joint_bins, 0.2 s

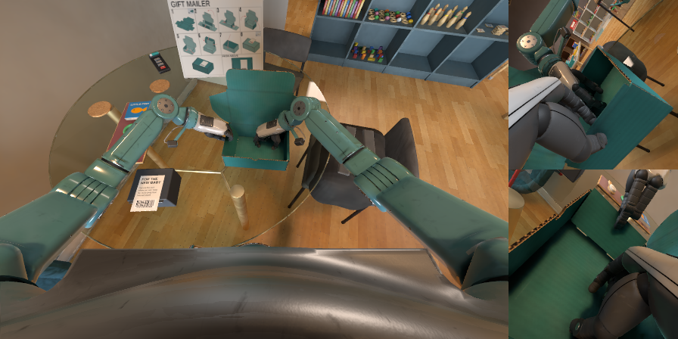R joints 51 12 -44 66 64 -68 -51, 541 -45 17, 1 0 -100, 20 98 0, 28, tips 15 16 124, 16 73 125, 6 43 73. L joints 45 27 -37 80 84 -66 -79, 536 103 67, 25 -24 -94, 8 97 -23, 0, tips 14 -38 122, 16 -60 124, 7 -44 65. Torso joints 278. Base. Head 0 62. Camera 140 1 565, 47 0 -88, 0 -100 0

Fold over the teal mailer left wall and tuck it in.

128 128 128 129 128 128 129 71 128 128 128 128 128 128 128 128 128 131 128 119 135 111 129 142 0 127 131 129 128 124 129 128 128 128 128 128 128 128 128 128
